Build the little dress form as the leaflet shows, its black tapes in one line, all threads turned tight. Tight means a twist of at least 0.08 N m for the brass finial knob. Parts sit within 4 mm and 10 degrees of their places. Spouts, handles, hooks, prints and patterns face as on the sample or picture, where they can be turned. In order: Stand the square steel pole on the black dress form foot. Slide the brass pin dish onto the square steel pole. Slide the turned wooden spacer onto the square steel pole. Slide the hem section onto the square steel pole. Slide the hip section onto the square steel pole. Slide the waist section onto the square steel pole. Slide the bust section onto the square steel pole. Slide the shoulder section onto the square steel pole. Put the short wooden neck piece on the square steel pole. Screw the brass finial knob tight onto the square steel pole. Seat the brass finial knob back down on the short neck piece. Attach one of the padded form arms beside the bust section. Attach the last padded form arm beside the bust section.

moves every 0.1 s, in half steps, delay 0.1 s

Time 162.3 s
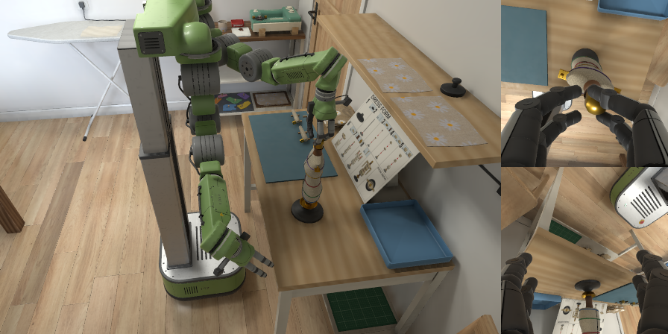C541 R501731408530586542425494566126t518426647i518574647m482574647r482426647e469667457 L557670479500600500523500403001t520509641i518492641m482492641r482521644e506632532

L516450528501462496500t499512504i500490503m500489504r500497500
Re501502496 L529474547504440495500t499512504i500490503m500489503r500499500e507448523
L538500558504426493500t498509503i500491503m500491503r500499500e506462529
L538524564507420492500t498507502i500493502m500493502r500500499e506492527
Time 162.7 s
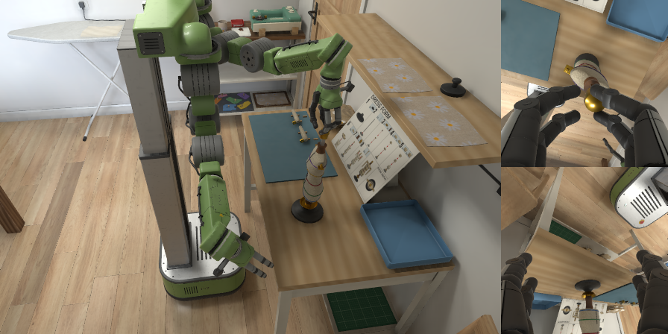C541 R501731408530586542425494566126t518426647i518574647m482574647r482426647e469667457 L561661484502600502546501411013t520516644i518486644m482486644r482521646e507622535

L534540565509418490500r500501500
L526552565511420491500t498502501i500497501m500496501
L519558567512420489500i500497501r500505502
L513574571514420490500e502548520
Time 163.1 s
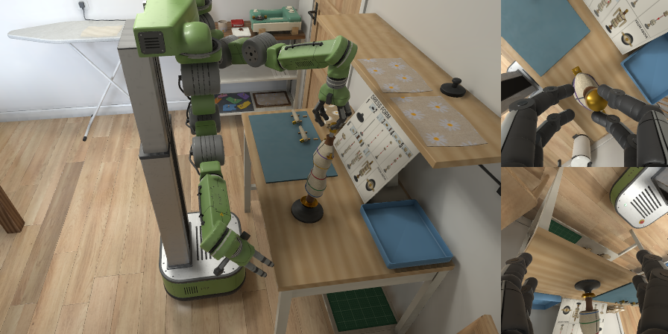C541 R501731408530586542425494566126t518426647i518574647m482574647r482426647e469667457 L569667497506599509587499452028t519524646i518479646m482479646r482516643e509623540

L509584572516420490500t499500500e502554520
L508574576516420488500t500493500i500506500m500507500
L503568576515420486500t500501500i500498500m500497500r500502500
L500570580514420483500
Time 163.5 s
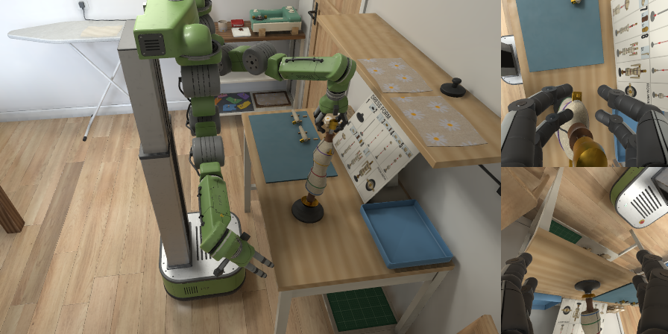C541 R501731408530586542425494566126t518426647i518574647m482574647r482426647e469668457 L573682512505597523599493508028t518523646i518478646m482478646r482523646e509633545

L496570580514420481500
L495568582514420481500t500502500
L495566582512420483500
L496564585510420482500
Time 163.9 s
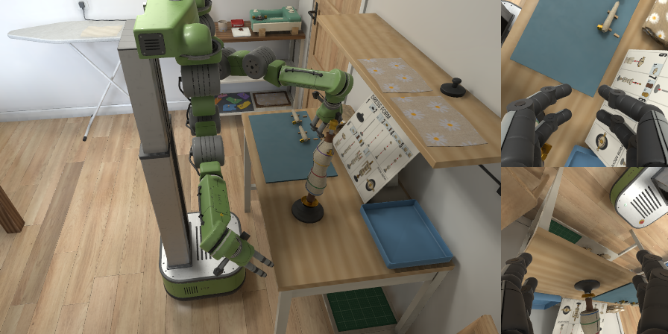C541 R501731408530586542425494566126t518426647i518574647m482574647r482426647e469667457 L573697529500594534577478560032t518525646i518476646m482475646r482524646e509640552

L496562587510420482500
L493560588510418482500
L493556588509418484500
L496552587507418485500
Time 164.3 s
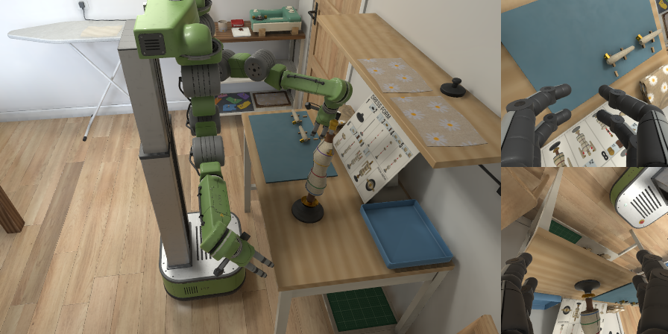C541 R501731408530586542425494566126t518426647i518574647m482574647r482426647e469667457 L572711547490592538528466590033t518525646i518475646m482475646r482525646e510646560

L498548587505420485500
L497546589504418487500
L498542592504418489500
L498540592501418490500
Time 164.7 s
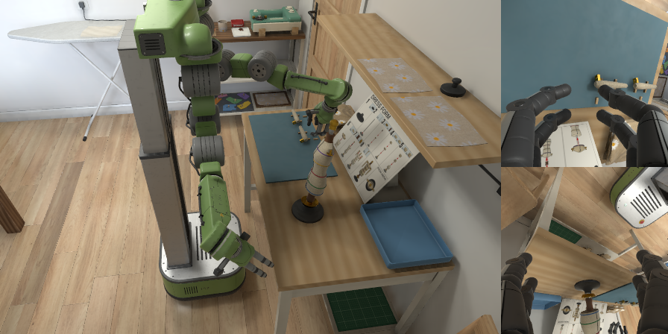C541 R501731408530586542425494566126t518426647i518574647m482574647r482426647e469667457 L572721565478592532469462587033t518525646i518475646m482475646r482525646e513651570

L500536592499418491500
L501532590499418491500
L501528590499418491500
L498528587498420493500
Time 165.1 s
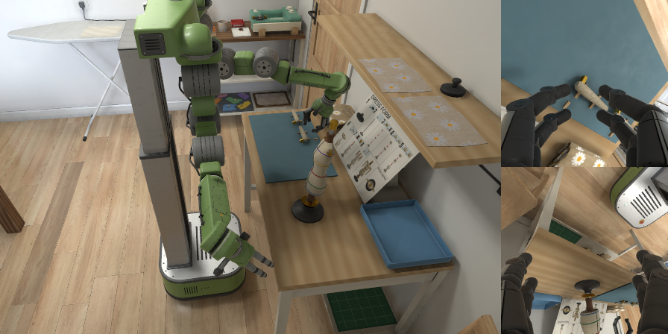C541 R501731408530586542425494566126t518426647i518574647m482574647r482426647e469667457 L572729583469594516423466554033t518525646i518475646m482475646r482525646e516654584

L498526585497422495500
L499522575497432495500
L498516558499446496500
L497510537501466498500
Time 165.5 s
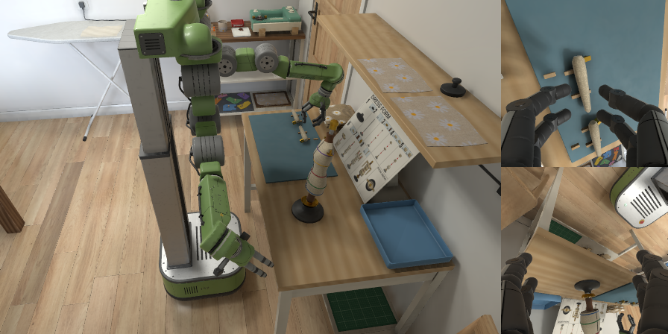C541 R501731408530586542425494566126t518426647i518574647m482574647r482426647e469667457 L573735600469595497405469504033t518525646i518475646m482475646r482525646e517656598

L497502516
hold
hold
hold
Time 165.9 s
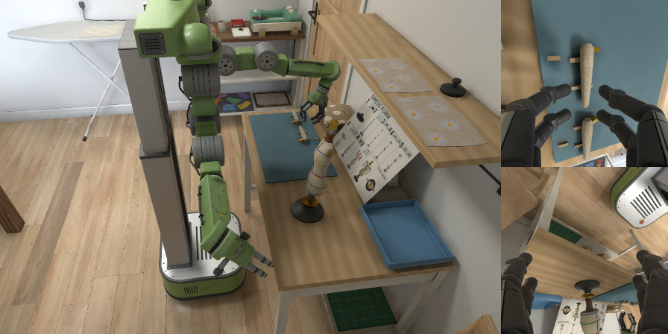C541 R501731408530586542425494566126t518426647i518574647m482574647r482426647e469667457 L573737605471595492405470490033t518525646i518475646m482475646r482525646e517657601

hold
hold
L498500499
hold
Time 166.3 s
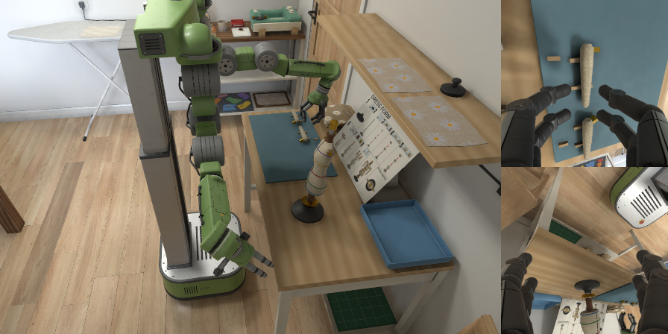C541 R501731408530586542425494566126t518426647i518574647m482574647r482426647e469667457 L573737605471595492405470490033t518525646i518475646m482475646r482525646e517657601

hold
hold
L487520500498498499500
L479542500
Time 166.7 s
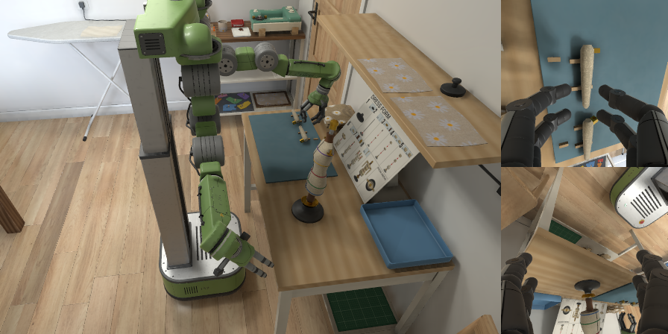C541 R501731408530586542425494566126t518426647i518574647m482574647r482426647e469668457 L573737604471595492405470490033t518525646i518475646m482475646r482525646e517657601

L473558498
L478560497
L480554496
L484538497
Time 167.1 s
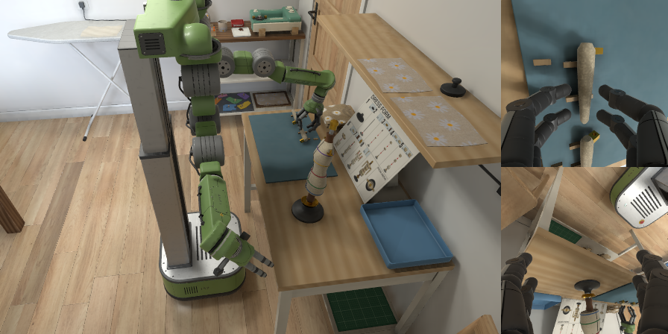C541 R501731408530586542425494566126t518426647i518574647m482574647r482426647e469667457 L568749603471595491405470490033t518525646i518475646m482475646r482525646e514663601

L492518500
L494508500m500499501
Lm500498502
Lt500498500i500502500m500499502r500498500
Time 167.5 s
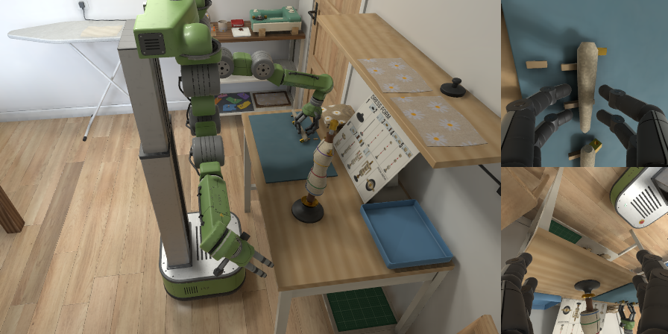C541 R501731408530586542425494566126t518426647i518574647m482574647r482426647e469667457 L568752603472596492405471490033t518525646i518475646m482477645r482525646e513666601

Lt500495500i500504500m500502501r500496500
Li500504500m500502501
Lt500495500i500504500m500502501r500496500
Lt500495500i500504500m500502501r500496500
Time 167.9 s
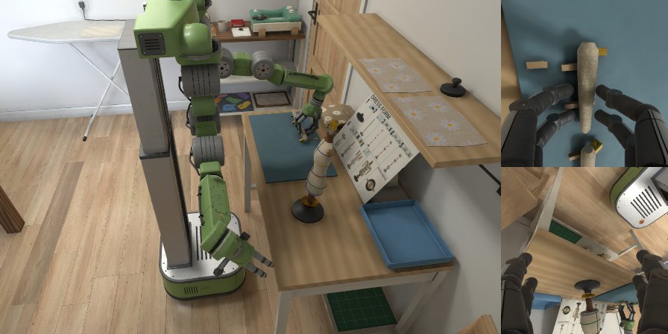C541 R501731408530586542425494566126t518426647i518574647m482574647r482426647e469668457 L568752603472596492405471490025t518520646i518479646m482480645r482521646e513666601

Lt500495500i500504500r500496500
Lt500501500i500504500m500501501r500496500
Li500499500m500501501r500496500
Li500499500m500502502r500496501
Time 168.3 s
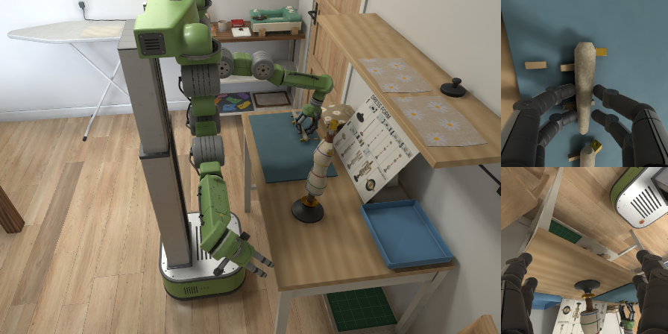C541 R501731408530586542425494566126t518426647i518574647m482574647r482426647e469668457 L567752603472596492405471490019t518518647i518482647m482483645r482517646e513666601

Lr500496501
Lt500499500i500501500m500498501r500499500
Lt500495499i500508498m500503499r500493497
Lt500491497i500514495m500510496r500487494
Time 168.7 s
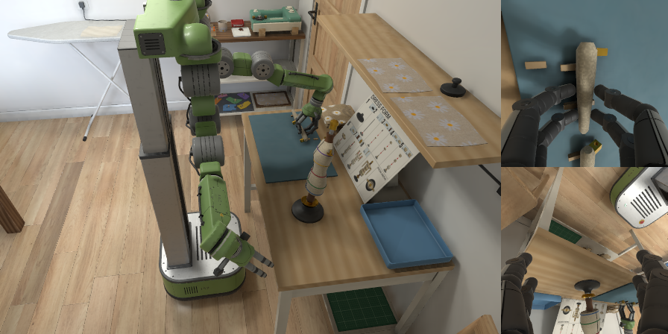C541 R501731408530586542425494566126t518426647i518574647m482574647r482426647e469668457 L567752603472596492405471490021t518519646i518481646m482485646r482516647e513666601

Lt500489496i500516494m500514495r500484493
L495500503
L495490503m500513495
L495476503
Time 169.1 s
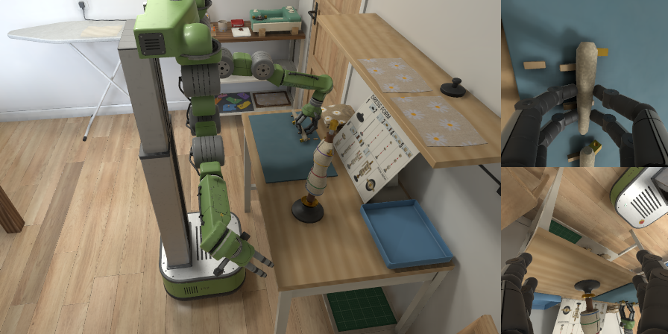C541 R501731408530586542425494566126t518426647i518574647m482574647r482426647e469668457 L567753603471595492405470490015t518516646i518484646m482486645r482514646e513666601

L497458501
L497444501
L497438501
L497442501
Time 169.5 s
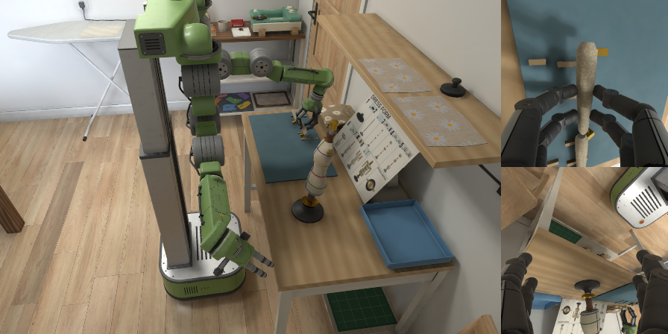C541 R501731408530586542425494566126t518426647i518574647m482574647r482426647e469667457 L567743603471595492405471490015t518516646i518484646m482486645r482514646e511663600

L497464501
Le490546499
hold
hold
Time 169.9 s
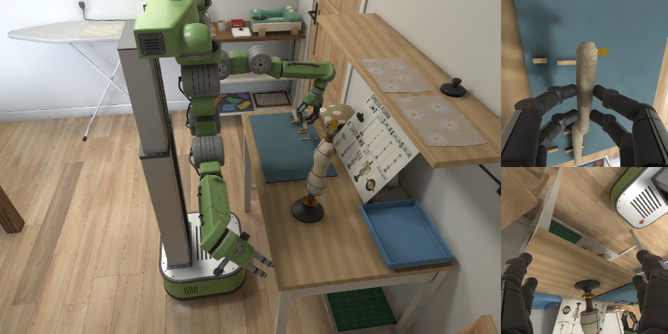C541 R501731408530586542425494566126t518426647i518574647m482574647r482426647e469668457 L567737603471595492405470490015t518516646i518484646m482486645r482514646e510660600

L497524501501498498500t500483493i500524489m500523489r500475488
L497548501501496496500t500474486i500536479m500535479r500463477
L496560501501498496500t500473485i500537477m500536477r500462475
L498554499502498494500i500537477m500536477
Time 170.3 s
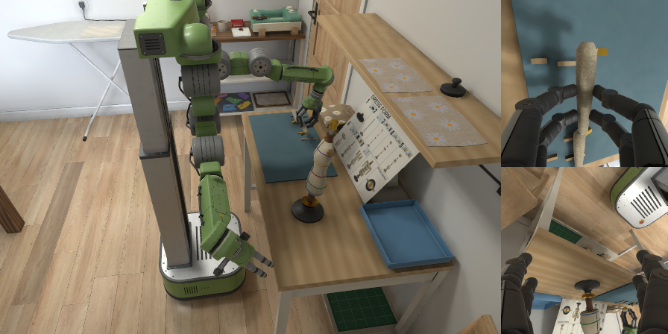C541 R501731408530586542425494566126t518426647i518574647m482574647r482426647e469668457 L567744603472596492405472488014t518515646i518485645m482486645r482513646e510662600

L498542499r500463476
L497528501
L499514502
Lt500480490i500530484m500529484r500471484
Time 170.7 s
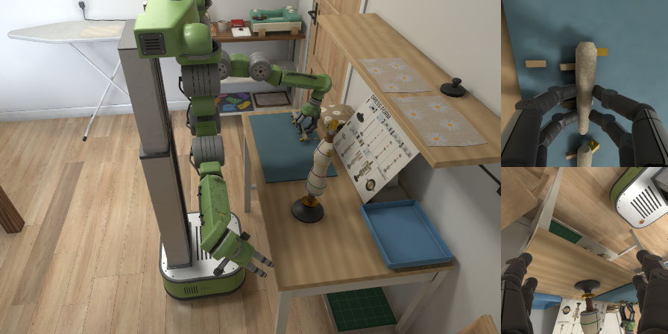C541 R501731408530586542425494566126t518426647i518574647m482574647r482426647e469667457 L567752603474596492405473487014t518515645i518485645m482486645r482513646e510667600

Lt500493497i500511496m500511496r500489496
Lt500501500i500499500m500499500r500501500
Lt500501500r500501500
Lt500501500i500498500m500499500r500501500
Lt500502500i500498500m500498500r500501500
Lt500506500i500495500m500494500r500507500
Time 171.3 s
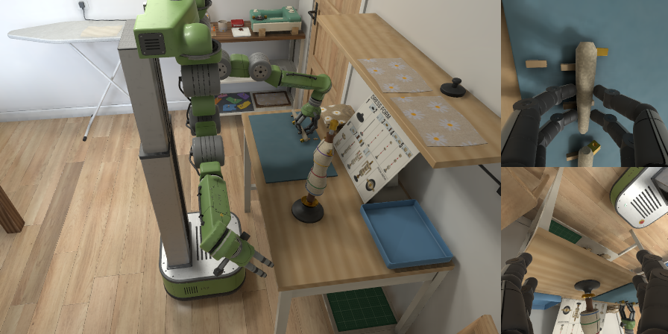C541 R501731408530586542425494566126t518426647i518574647m482574647r482426647e469668457 L567752603474596492404474487019t518517646i518482646m482484645r482515646e510667600

Lt500508500i500494500m500491500r500511499
Lt500505501m500490501r500509500
Lm500490502
Li500498501m500491502r500501501
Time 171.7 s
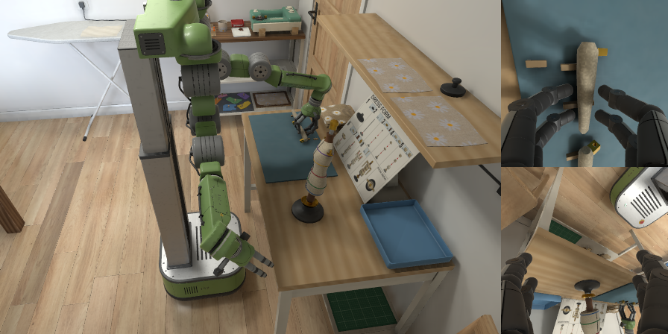C541 R501731408530586542425494566126t518426647i518574647m482574647r482426647e469668457 L567752603474596492404474487031t518525646i518477646m482479645r482524646e510667600

Lm500491502
Lm500490502
Lm500490503
hold
L499498502t500503500i500498500m500487503r500503500
L505478504i500497500m500486503
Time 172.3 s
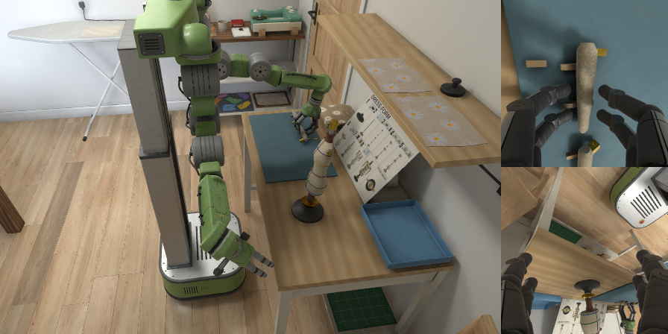C541 R501731408530586542425494566126t518426647i518574647m482574647r482426647e469668457 L567752603474596492404474487033t518525647i518475647m482476646r482525647e510667600

L511452504t500503500m500486502
L516428497499504497500m500497500
L512416481497510495500m500506499
L503420444497522489500m500508499
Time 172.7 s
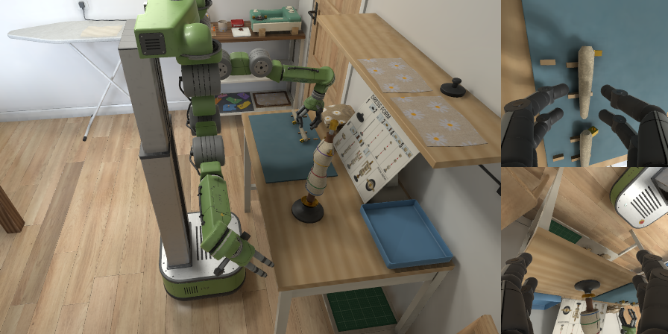C541 R501731408530586542425494566126t518426647i518574647m482574647r482426647e469668457 L570741602476597492404475489039t518528647i518472647m482464648r482528647e511663600

L495428410500534481500
L488430391499542477500
L487426389496542478500
L490424392494542479500
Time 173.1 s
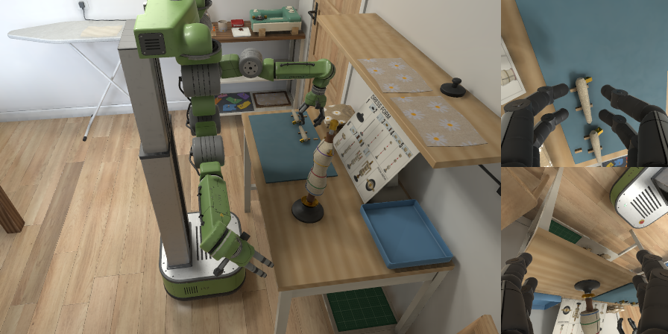C541 R501731408530586542425494566126t518426647i518574647m482574647r482426647e469667457 L570726584488599496402489514039t518528647i518472647m482471647r482528647e501659592

L493420395491542482500
L498418399488540486500
L506414401487540489500
L510412402486542491500
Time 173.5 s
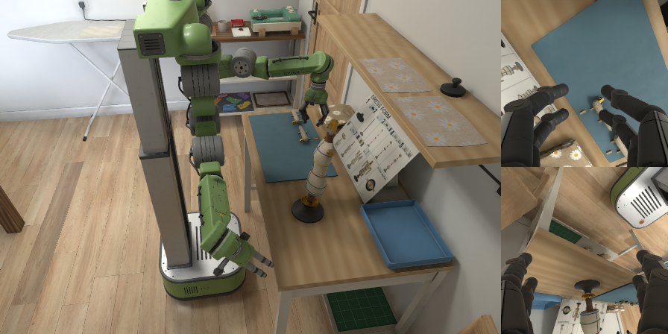C541 R501731408530586542425494566126t518426647i518574647m482574647r482426647e469668457 L569709562499600492409503542039t518528647i518472647m482471647r482528647e494655584

L511410405485542493500
L512406407484540497500
L513402412485540500500
L510400415487542500500
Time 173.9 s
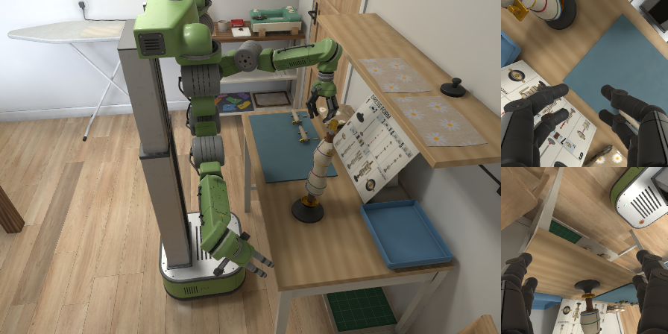C541 R501731408530586542425494566126t518426647i518574647m482574647r482426647e469668457 L572689541499598482426511566039t518528647i518472647m482471647r482528647e499645577

L507398418487542502500
L500394420488544505500
L494394427492542506500
L489404434494538505500e544444453
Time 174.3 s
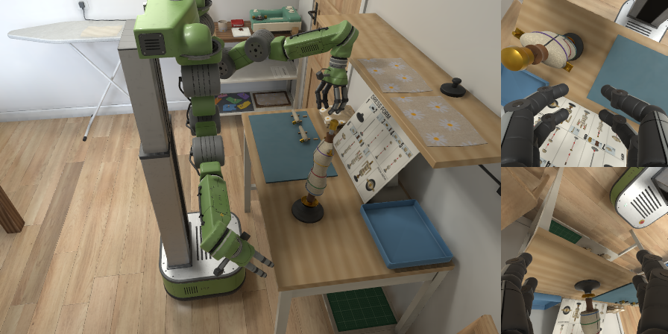C541 R501731408530586542425494566126t518426647i518574647m482574647r482426647e469668457 L573668523489597476450515585039t518528647i518472647m482471647r482528647e510631568

L491422443495530503500
L500460448497518501500
L506488447497508501500
L514508448
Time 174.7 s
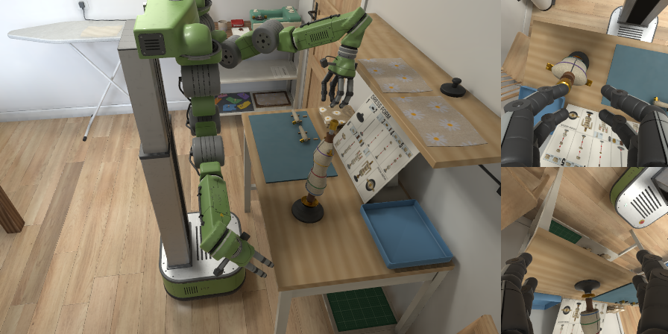C541 R501731408530586542425494566126t518426647i518574647m482574647r482426647e469667457 L572656511482596477466516593039t518528647i518472647m482471647r482528647e517619560

L514512454
L508510473
hold
hold
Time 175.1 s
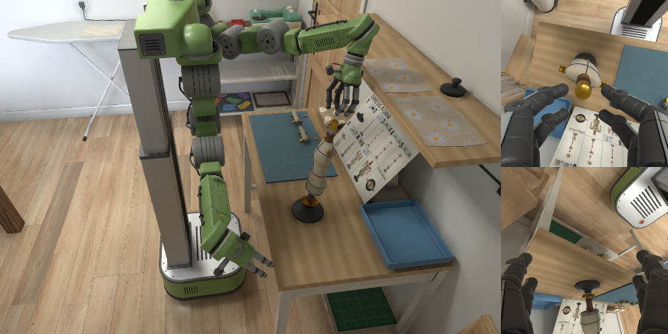C541 R501731408530586542425494566126t518426647i518574647m482574647r482426647e469667457 L575658502482596477467516593039t518528647i518472647m482471647r482528647e521617554

hold
hold
hold
hold
hold
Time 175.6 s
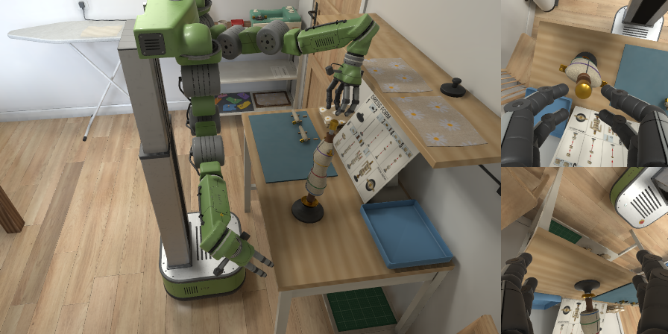C541 R501731408530586542425494566126t518426647i518574647m482574647r482426647e469667457 L575658503482596476466517593039t518528647i518472647m482471647r482528647e521617554

hold
hold
L491512501
L490524497
